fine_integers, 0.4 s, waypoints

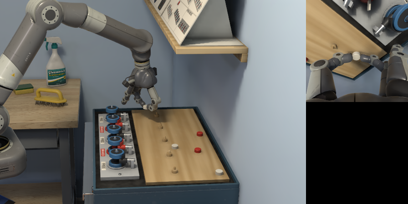R 684 78 76, 13 6 -99, -23 97 3, 19, tips 0 -24 157, 30 107 171, 0 18 160, -30 100 174. Base. Camera -168 -1582 799, 44 83 -35, 89 -46 2
68366,7819,7566,-3371,29804,706,1899,0,-2385,15741,3034,10669,17107,0,1844,15984,-3034,9974,17374,0,0,0

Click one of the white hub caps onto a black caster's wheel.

61383,12446,9494,-4355,29761,750,451,0,-2062,15623,3034,11158,16756,0,1418,15767,-3034,9962,17378,18,3,-4
